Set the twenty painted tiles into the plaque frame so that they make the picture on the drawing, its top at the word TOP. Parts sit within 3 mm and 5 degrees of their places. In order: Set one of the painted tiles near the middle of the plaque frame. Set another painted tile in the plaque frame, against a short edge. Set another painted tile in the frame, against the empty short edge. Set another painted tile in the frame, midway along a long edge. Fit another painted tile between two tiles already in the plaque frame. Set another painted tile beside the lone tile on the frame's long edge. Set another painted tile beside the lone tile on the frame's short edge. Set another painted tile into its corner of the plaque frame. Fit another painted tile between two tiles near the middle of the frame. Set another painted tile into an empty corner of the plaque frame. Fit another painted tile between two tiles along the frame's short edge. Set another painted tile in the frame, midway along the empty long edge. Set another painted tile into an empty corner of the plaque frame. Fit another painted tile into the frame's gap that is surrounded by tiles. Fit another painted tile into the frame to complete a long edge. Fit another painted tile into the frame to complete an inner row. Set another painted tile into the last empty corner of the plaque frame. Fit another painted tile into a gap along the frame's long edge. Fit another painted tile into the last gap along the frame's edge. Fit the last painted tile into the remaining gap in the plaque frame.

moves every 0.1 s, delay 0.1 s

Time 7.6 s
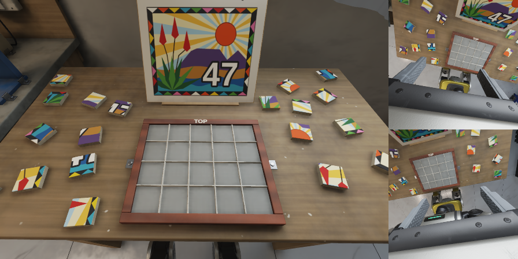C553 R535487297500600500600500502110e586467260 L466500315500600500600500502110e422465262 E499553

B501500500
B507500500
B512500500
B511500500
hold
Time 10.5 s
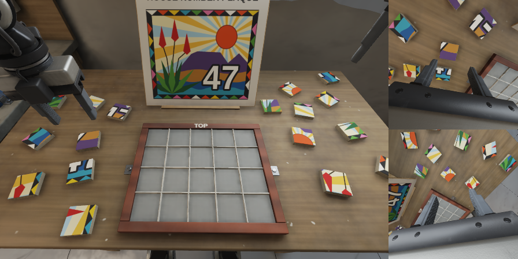C553 R576546311500600500568500427066e620504256 L431577310500600500598500520066e378510263 E499553

R525535508500514500500 L487520498e493516494
R525536509500514500500e509525495 L491515499500498501500e495514496
R525537509501514500500e507525496 L495508500
R525538509501513499500e506524496
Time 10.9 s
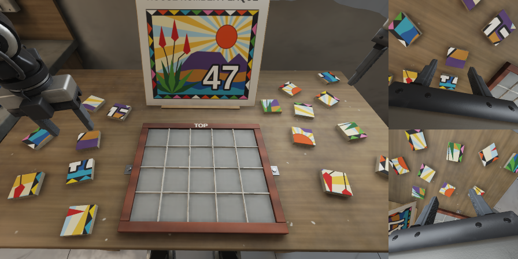C553 R587562315499600500551500414066e624514253 L427584310500600500597500523066e376515261 E499553

R525536508500513499500
R525535508500514500500
R522530508501514500500
R519526506501513500500
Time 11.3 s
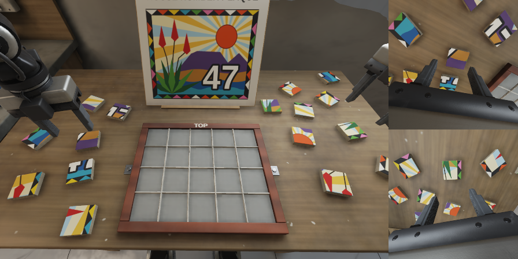C553 R597577318500600500532500405066e625520252 L427584310500600500597500523066e376515261 E499553

R515521504500511500500
R510515503500509500500
R505507502
R501502501
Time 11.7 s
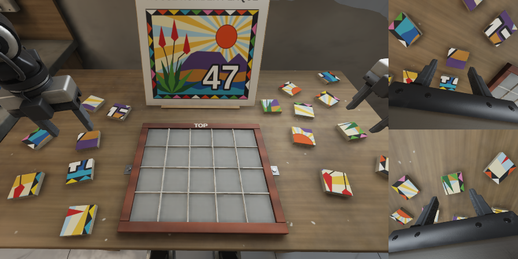C553 R602584320500600500519500402066e626522252 L427584310500600500597500523066e376515261 E499553

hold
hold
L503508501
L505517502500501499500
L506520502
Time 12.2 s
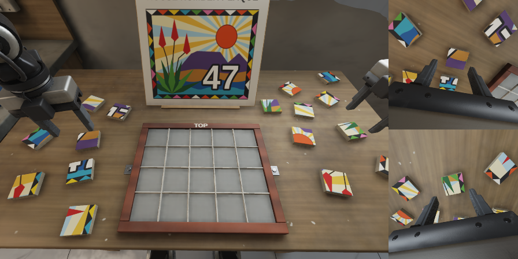C553 R602584320500600500519500402066e626522252 L428586310500600500597500523066e376516262 E499553

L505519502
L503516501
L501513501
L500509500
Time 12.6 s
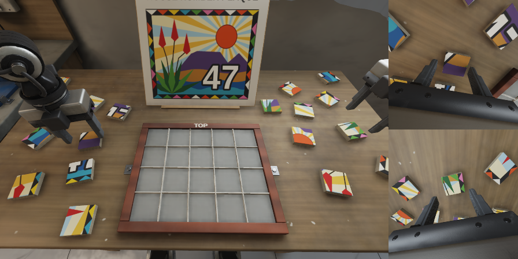C553 R602584320500600500519500402066e626522252 L429594311500600500597500522066e377518265 E499553

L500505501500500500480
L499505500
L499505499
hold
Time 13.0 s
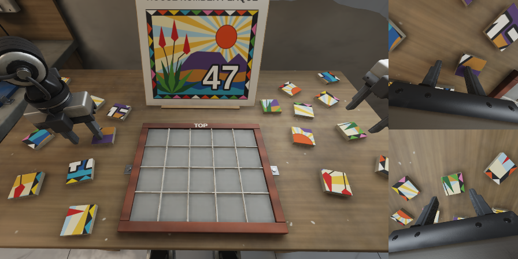C553 R602584320500600500519500402066e625522252 L429595311501600501597499522046e377518265 E499553

hold
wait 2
L499499498499500501520
L499493498
L503485501501502500500
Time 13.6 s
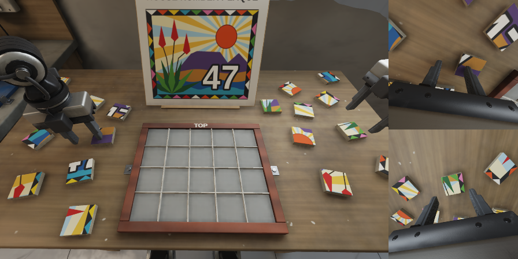C553 R602584320500600500519500402066e626522252 L429594311501600500597499522066e377518265 E499553

L508480503503504499500
L513483505504506498500
L516488507504507497500
L514495506504507497500
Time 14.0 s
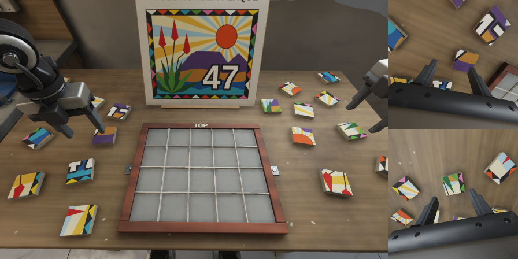C553 R602584320500600500519500402066e626522252 L434587313504600504599496515066e378516265 E499553

L510499504503505498500e502496503
L506501502
L502500500501501499500
L500501500
